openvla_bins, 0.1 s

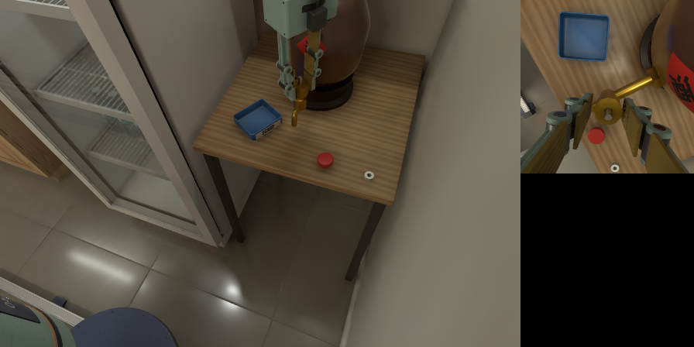R 93 -211 784, 9 56 83, 83 -50 24, 45. Base. Camera 720, -9 -56 -83

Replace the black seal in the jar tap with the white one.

128 128 128 131 146 154 66 128 128 128
